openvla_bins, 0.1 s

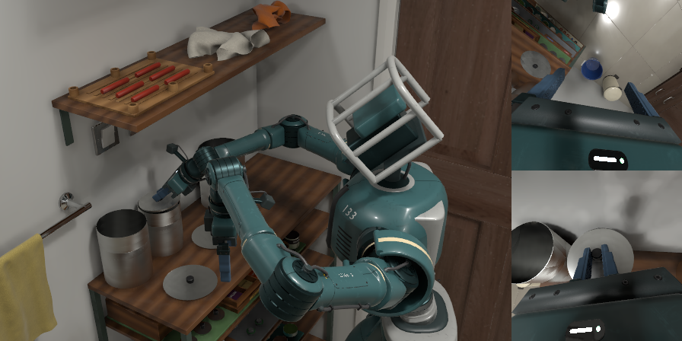R -279 70 1870, -70 47 54, 30 -48 82, 19. L -57 185 1369, 2 86 50, -7 50 -86, 110. Base. Camera 1176, -2 -86 -50

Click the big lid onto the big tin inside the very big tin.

126 128 129 128 128 128 0 128 128 128 128 128 128 255 128 128 128
